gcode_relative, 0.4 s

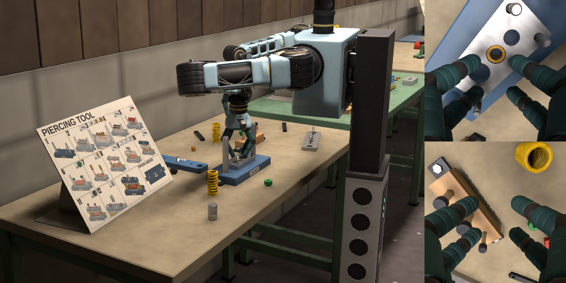R 423 -239 120, 0 0 -100, 75 -67 0, 30, tips 19 -23 131, 19 23 131, -19 23 131, -19 -23 131. L 309 35 68, 0 1 -100, 86 51 0, 26, tips 19 21 131, 19 -21 131, -19 -20 131, -19 20 131. Base. Camera -301 1716 665, 37 -88 -30, -92 -38 -1

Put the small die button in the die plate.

T1 G91 G1 X0.0 Y0.0 Z0.0 A0.0 B0.0 C0.0 S30.0
T2 G91 G1 X-0.4 Y0.0 Z5.0 A0.0 B0.0 C0.0 S26.6
